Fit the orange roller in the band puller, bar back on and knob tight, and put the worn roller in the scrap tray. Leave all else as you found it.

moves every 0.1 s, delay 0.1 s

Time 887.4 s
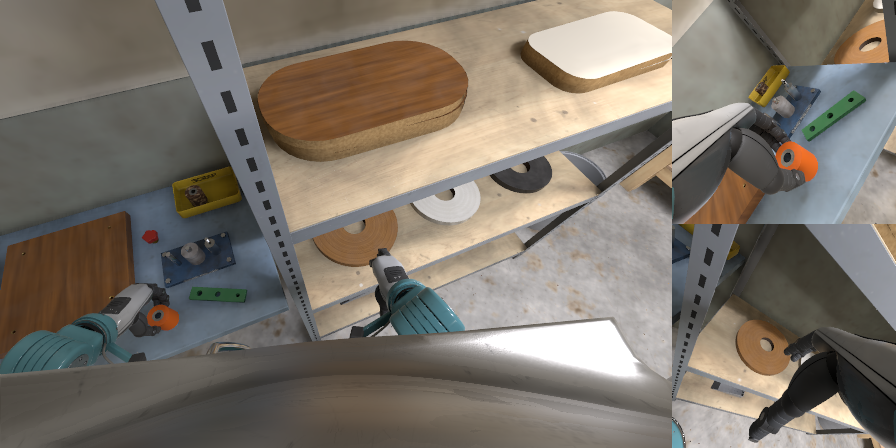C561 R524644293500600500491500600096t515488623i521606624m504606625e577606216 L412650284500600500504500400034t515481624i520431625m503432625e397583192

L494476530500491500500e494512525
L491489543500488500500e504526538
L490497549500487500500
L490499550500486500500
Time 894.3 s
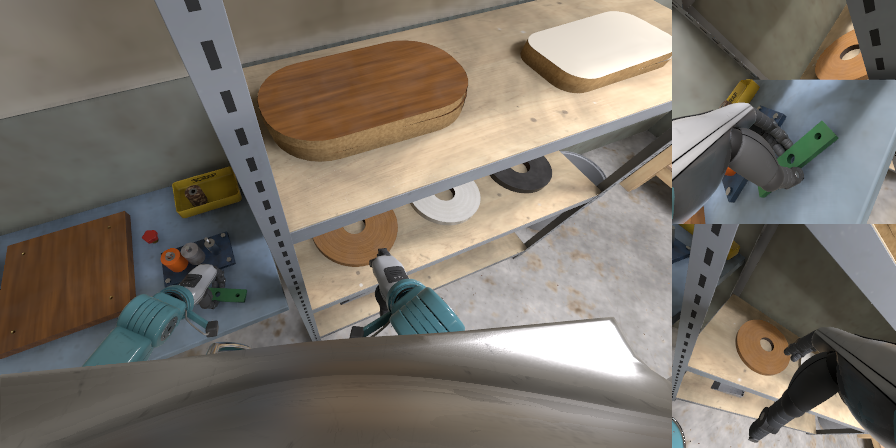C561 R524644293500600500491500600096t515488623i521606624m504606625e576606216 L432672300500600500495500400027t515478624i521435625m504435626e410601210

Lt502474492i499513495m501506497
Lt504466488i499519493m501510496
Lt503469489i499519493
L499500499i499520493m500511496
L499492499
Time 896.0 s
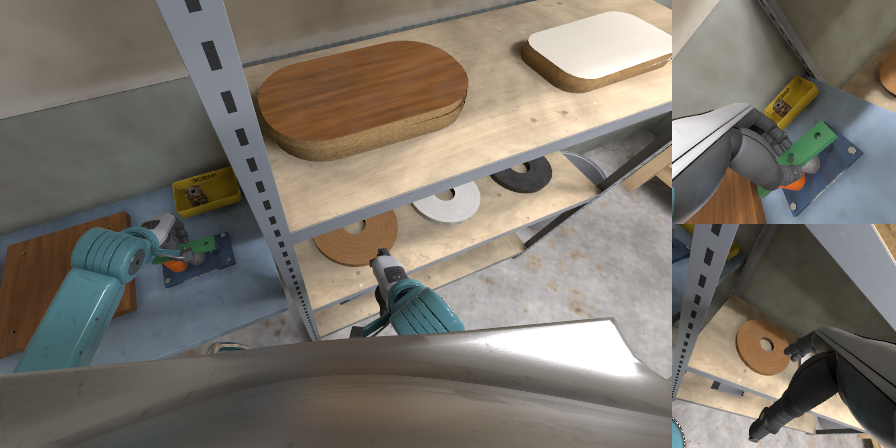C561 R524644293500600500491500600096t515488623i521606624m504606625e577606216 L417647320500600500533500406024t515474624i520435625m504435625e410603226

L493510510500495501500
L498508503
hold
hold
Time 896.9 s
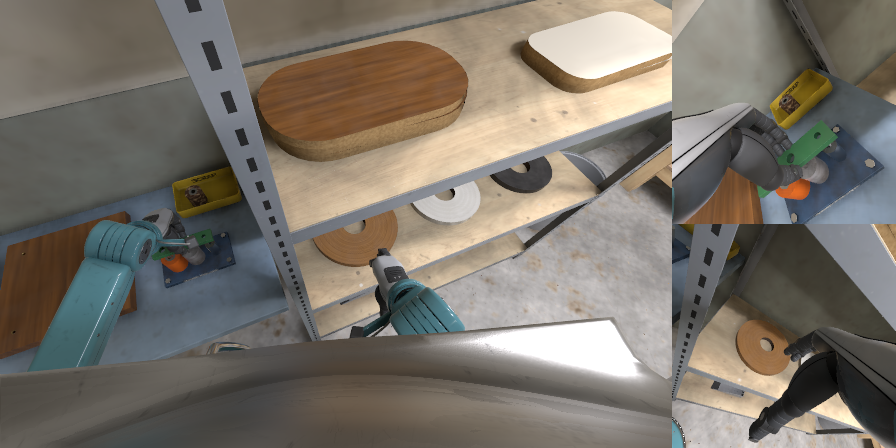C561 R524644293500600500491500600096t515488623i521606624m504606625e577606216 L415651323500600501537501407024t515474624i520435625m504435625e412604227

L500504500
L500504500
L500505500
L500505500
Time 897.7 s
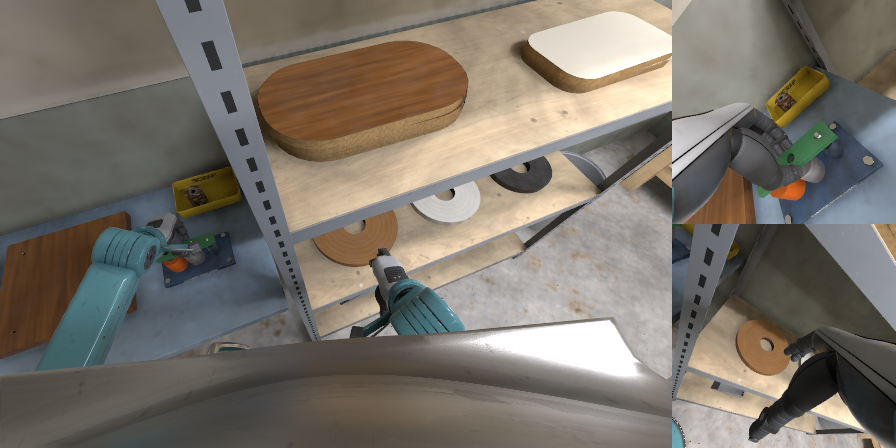C561 R524644293500600500491500600096t515488623i521606624m504606625e577606216 L415655323500600501536501407024t515474624i520435625m504435625e413605227

L500504500
L500504500
L500504499
hold
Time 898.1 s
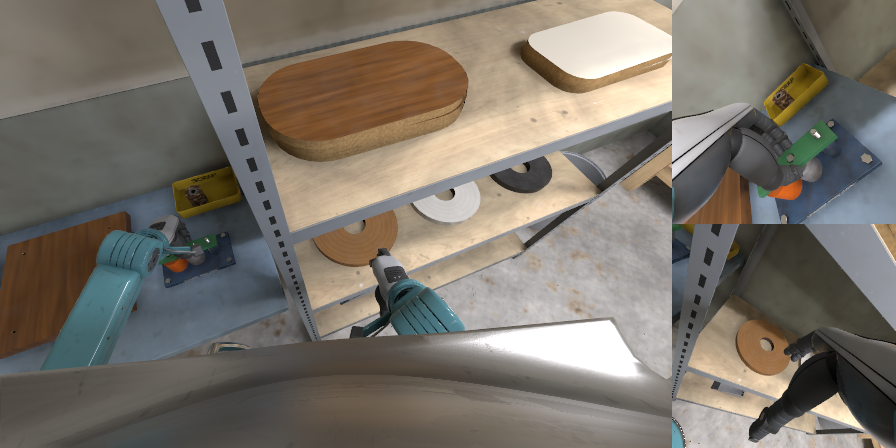C561 R524644293500600500491500600096t515488623i521606624m504606625e577606216 L415657323500600502536501407024t515474624i520435625m504435625e414605227

hold
L500501500t502476492i500515495m500508497
Lt500492498i500505499m500503499
Lt500501500i500499500m500499500
Lt500501500i500499500m500499500
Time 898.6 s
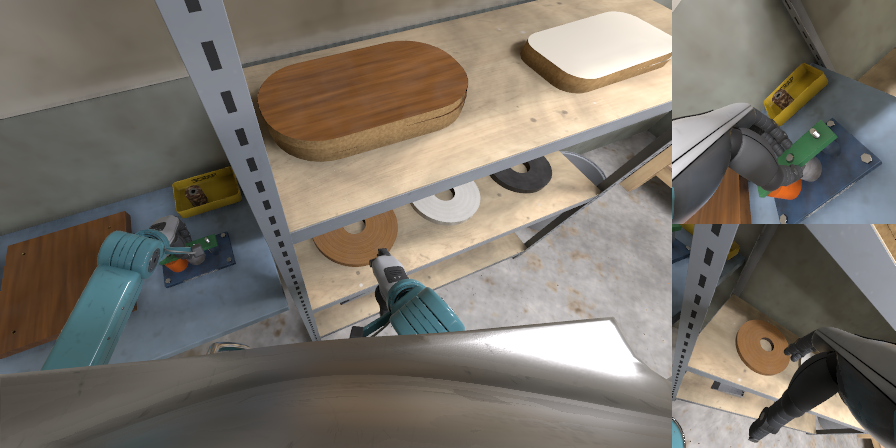C561 R524644293500600500491500600096t515488623i521606624m504606625e576606216 L415657323500600502536501407026t515475624i521434625m504434625e413605227

Lt500502500i500498500m500498500
L500499500t500502500i500498500m500498500
L500491500t500505500i500494500m500494500
L498480501500501500500t500509500i500489500m500489500
L489473504499505500500t500507500
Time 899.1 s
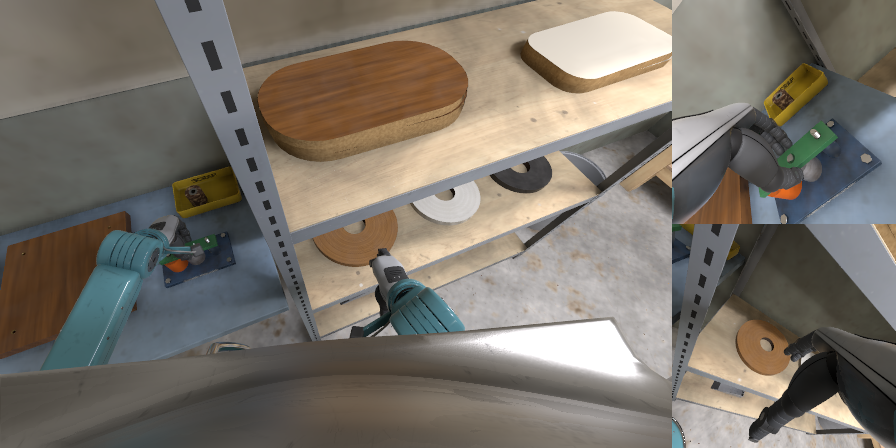C561 R524644293500600500491500600096t515488623i521606624m504606625e577606216 L415655323501600501536501407034t515479624i521430625m504430625e412604227

L478472509499510500500
L468482513500515500500
L462494516500517500500
L459499517499518500500
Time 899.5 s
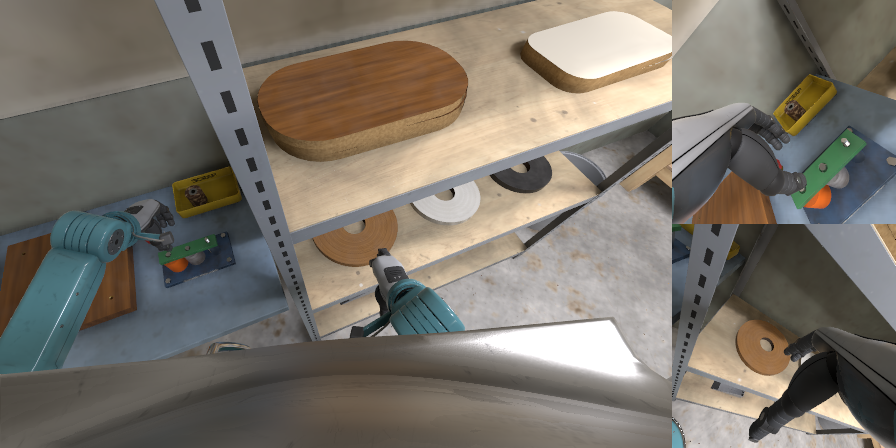C561 R524644293500600500491500600096t515488623i521606624m504606625e577606216 L405646327500600501520501402048t515485624i521422625m504422625e398597232

L459501517499519500500
L459506516500518500500
L463513515501516500500
L476526510501511500500
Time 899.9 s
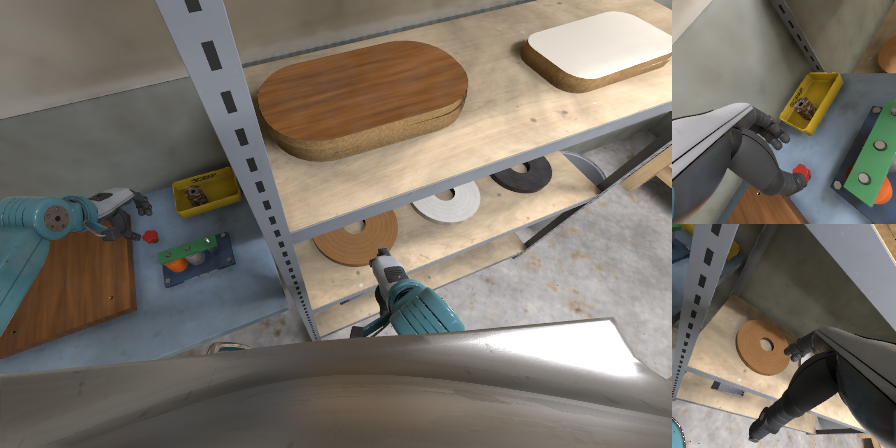C561 R524644293500600500491500600096t515488623i521606624m504606625e577606216 L387648335500600499493499400048t515485624i521422625m504421625e389587242

L490537504
L499535500
L501525499
L500513500
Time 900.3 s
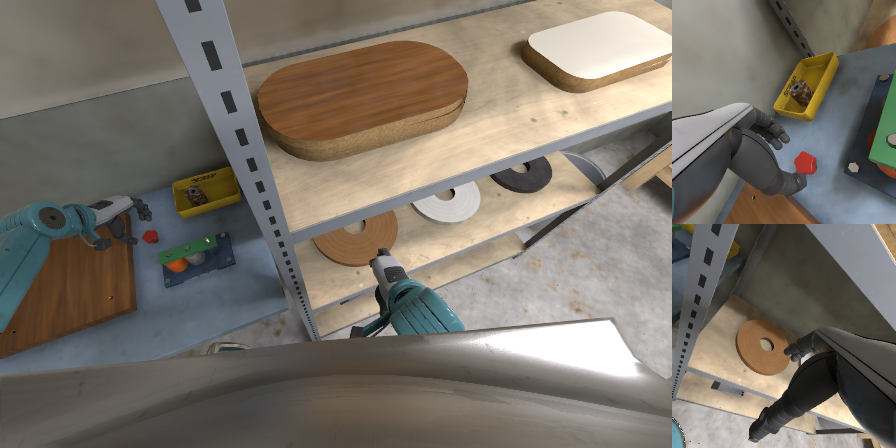C561 R524644293500600500491500600096t515488623i521606624m504606625e577606216 L383661336500600500486500401048t515485624i521422625m504421625e394590248

hold
hold
hold
L501506500t500495500i501505500m500505500
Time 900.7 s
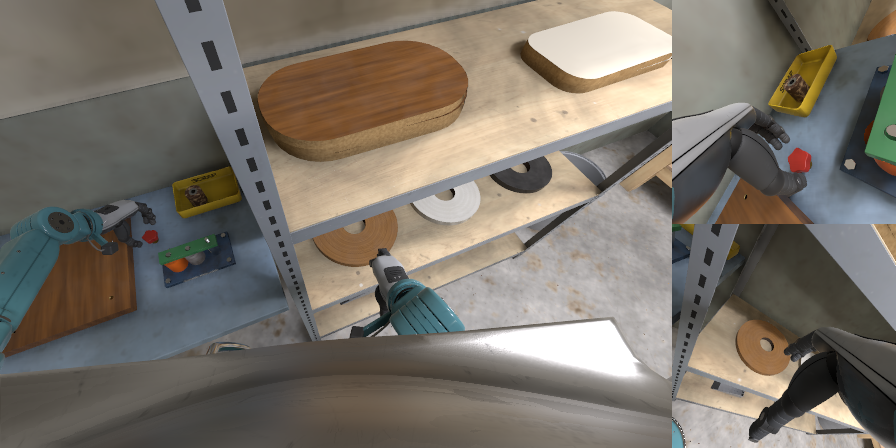C561 R524644293500600500491500600096t515488623i521606624m504606625e576606216 L383663337500600500486500401048t515485624i521422625m504421625e394590248

L501511500
L500512500t500495500i500505500
L500510501t500496500i500505500m500505500
L501506500t500496500i500505500m500505500
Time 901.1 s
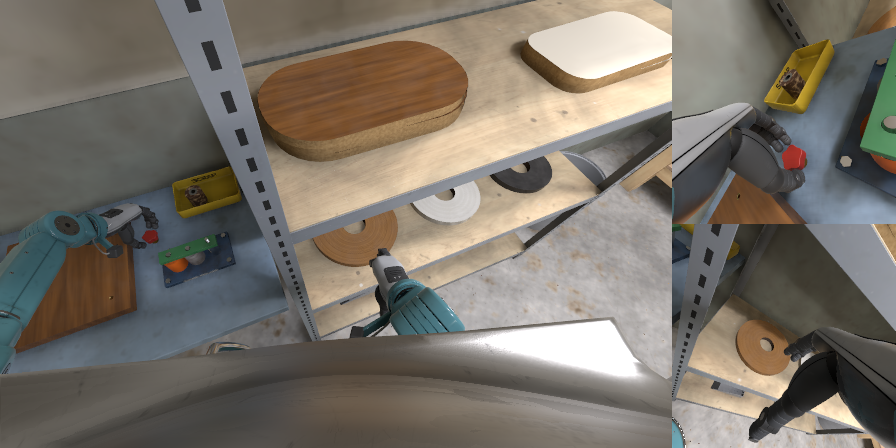C561 R524644293500600500491500600096t515488623i521606624m504606625e577606216 L383668337500600500486500401038t515480624i521427625m504427625e397591251

L500502500i500505500m500505500
Lt500496500i500505500m500505500
Lt500501500i499500500m500505500
Lm500505500
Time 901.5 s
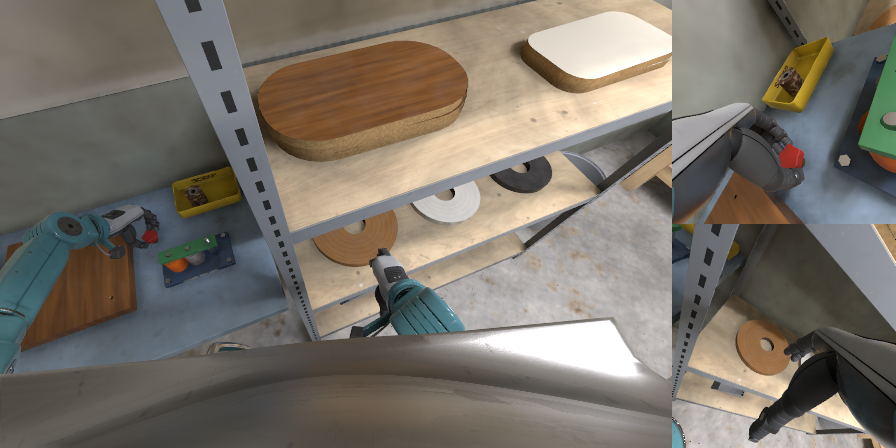C561 R524644293500600500491500600096t515488623i521606624m504606625e576606216 L383668337500600500486500401031t515478624i521431626m504433625e397591251

Lt500499500i500502500m501500500
Lt501488498i500509498m501502499
Lt502477495i500515496m501504498
Lt503472492i499518495m500508497
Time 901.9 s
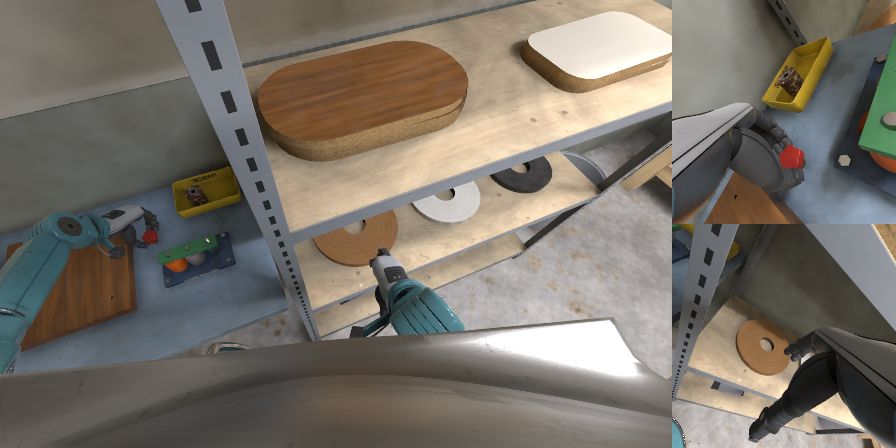C561 R524644293500600500491500600096t515488623i521606624m504606625e577606216 L383668337500600500486500401029t515477624i521432625m505434625e397591251

L500499500i499517495
L500491500t502477493
L500480500t502482495i500514496m500506498
L500469500
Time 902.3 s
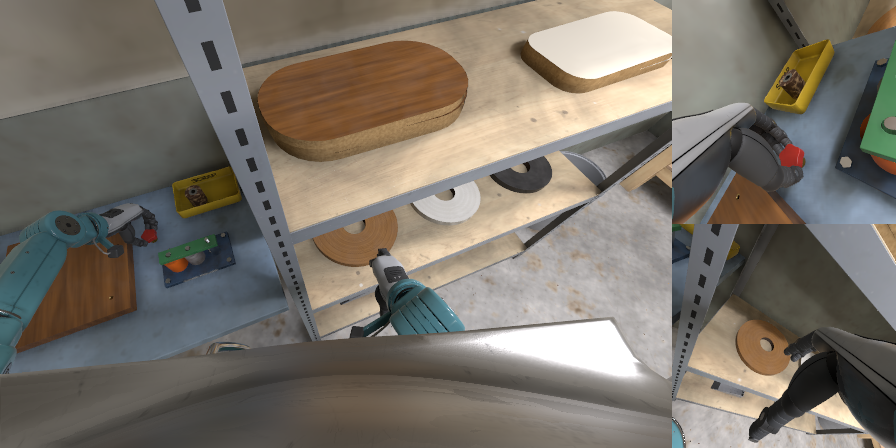C561 R524644293500600500491500600096t515488623i521606624m504606625e577606216 L383664337500600500487500401027t515476624i520432626m504434625e395590249

L500461500
L503458499t502480495i500515496
L508459498500498500500t502478494i500516495m500507498
L523471495499492500500t502475492i499518494m500508497
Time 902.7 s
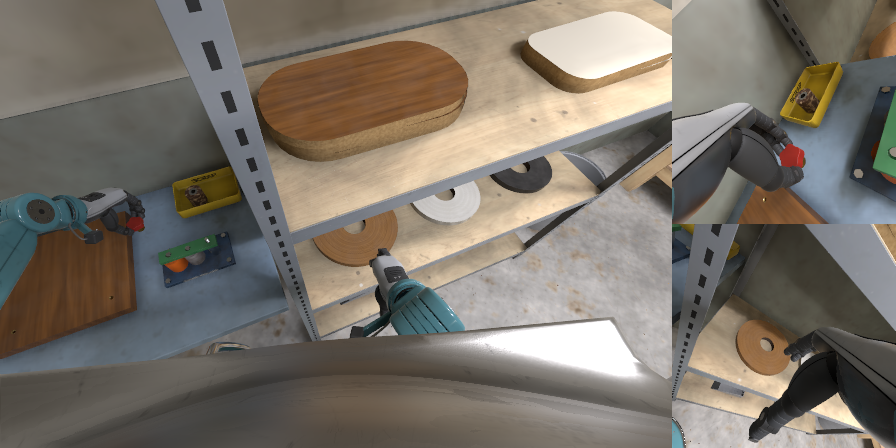C561 R524644293500600500491500600096t515488623i521606624m504606625e577606216 L384647336499600500488500401028t515476624i521432626m504435625e388586242

L539483492499487499500t502474492i499519494
L548493491500484499500
L550498490500482500500
L550500490500482500500
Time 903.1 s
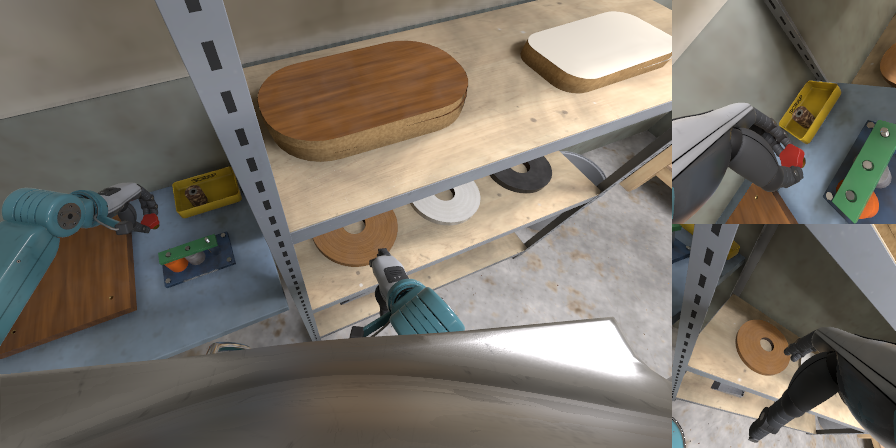C561 R524644293500600500491500600096t515488623i521606624m504606625e577606216 L403643332500600500510500401027t515476624i521433625m504435625e394593237

L549500490500483500500
L546501491500484500500
L540502492500486500500
L527506495500491500500
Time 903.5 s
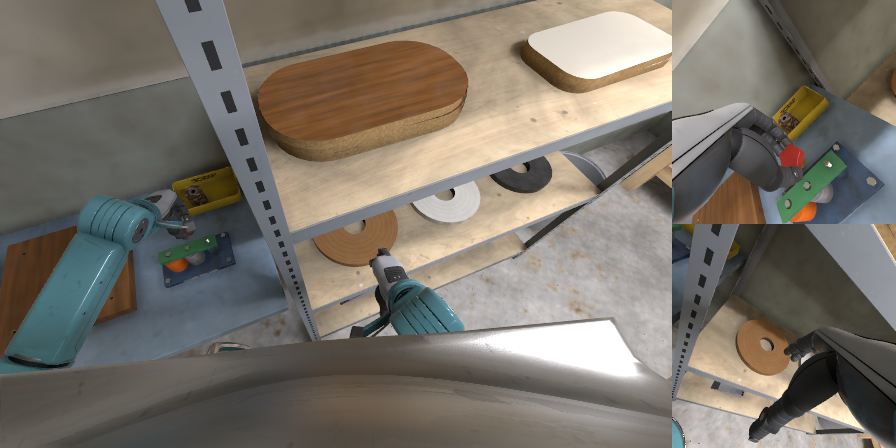C561 R524644293500600500491500600096t515488623i521606624m504606625e576606216 L423643328500600500533500406027t515476624i521433625m504435625e409603235

L513511497500495500500
L504509499t503477493i499516495m501507497
L501504500t502482495i499513496m501505498
hold
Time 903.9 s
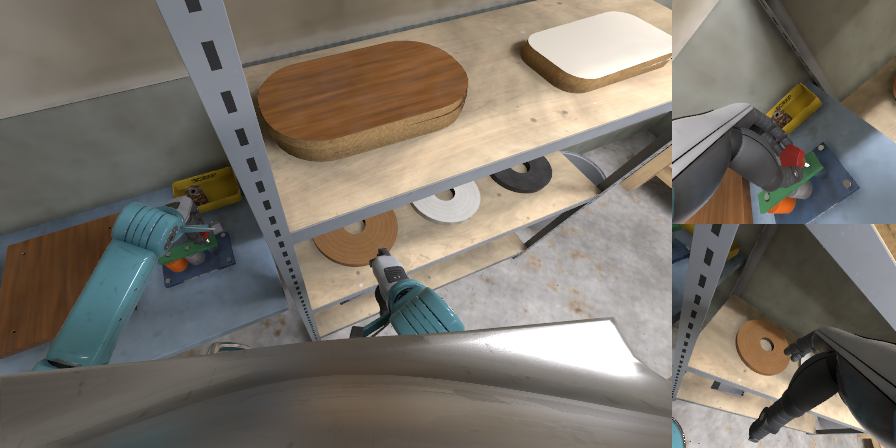C561 R524644293500600500491500600096t515488623i521606624m504606625e577606216 L426646327500600500538500407027t515476624i521432625m504435625e413605235

hold
Lt502481495
L499502499501500500500
L499504499
L500505500501500499500
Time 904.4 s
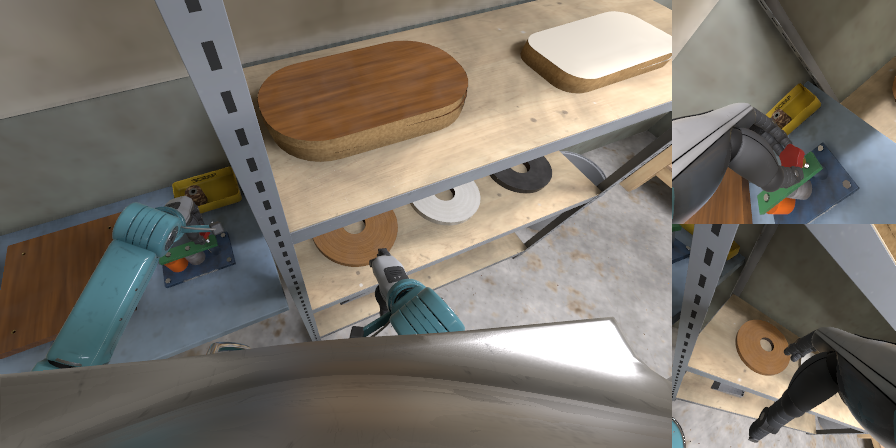C561 R524644293500600500491500600096t515488623i521606624m504606625e577606216 L426647327500600501538501407028t515476624i520432625m504435625e413605234

L500505500
L500505500500500500500
L500505500
L501505500
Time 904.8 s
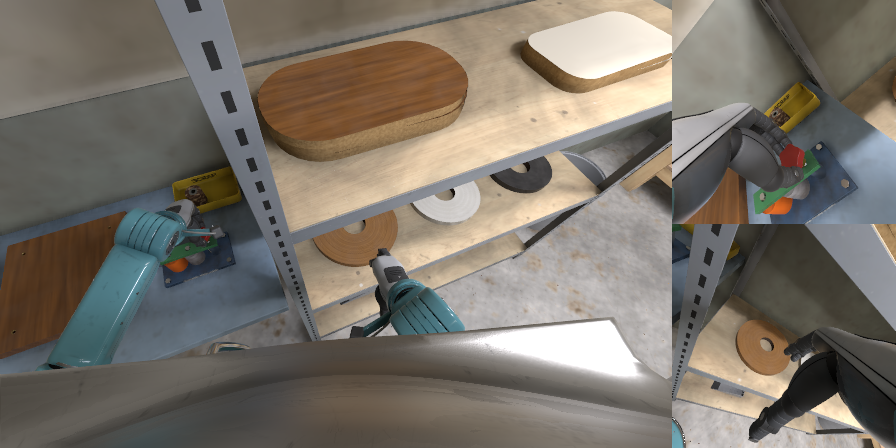C561 R524644293500600500491500600096t515488623i521606624m504606625e577606216 L426649327501600501537501407028t515476624i520432625m504435625e414605234

L500505500
L500503500
hold
Lt502479494i500515496m500506498
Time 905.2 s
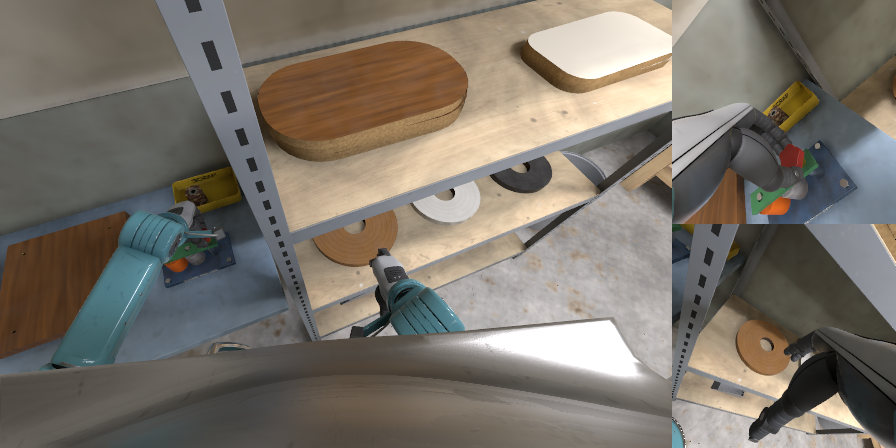C561 R524644293500600500491500600096t515488623i521606624m504606625e576606216 L426650327501600501537501407028t515476624i520432625m504435625e414605234

Lt502476493i500517495m500507498
L500501500500504500500t502474492i500518494m500508497
L501502500500523500500
L502502500500544501500
L502502500500553500500t503474492
